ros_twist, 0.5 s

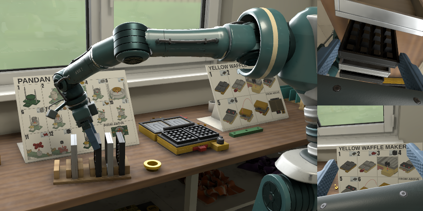R 488 -221 393, 89 44 -7, 45 -88 13, 110. L 272 617 119, 0 -37 -93, 100 0 0, 92. Base. Camera -841 688 563, 93 -23 -29, -23 -97 3

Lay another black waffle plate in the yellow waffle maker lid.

right_twist: {linear: {x: 0.000, y: 0.000, z: 0.000}, angular: {x: 0.00, y: 0.00, z: 0.00}}
right_gripper: {position: 0.110}
left_twist: {linear: {x: 0.000, y: 0.000, z: 0.164}, angular: {x: 0.00, y: 0.00, z: 0.00}}
left_gripper: {position: 0.082}
cmd_vel: {linear: {x: 0.000, y: 0.000}, angular: {z: 0.000}}
